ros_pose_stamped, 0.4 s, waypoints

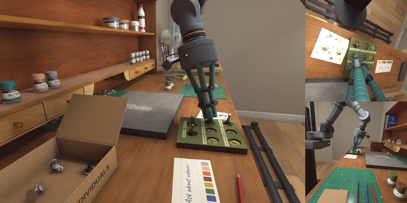R 475 -22 49, -27 20 -94, -84 44 33, 10. Base. Camera 489 464 245, 28 -90 -32, -96 -29 -2
pose: {position: {x: 0.4747, y: -0.0224, z: 0.0487}, orientation: {x: 0.507, y: -0.845, z: -0.158, w: 0.064}}
gripper: {position: 0.0102}
base: {forward: 0.0000, left: 0.0000, turn_left: 0.000}

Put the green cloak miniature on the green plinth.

pose: {position: {x: 0.4749, y: -0.0225, z: 0.0487}, orientation: {x: 0.507, y: -0.845, z: -0.158, w: 0.063}}
gripper: {position: 0.0252}
base: {forward: 0.0000, left: -0.0002, turn_left: 0.000}
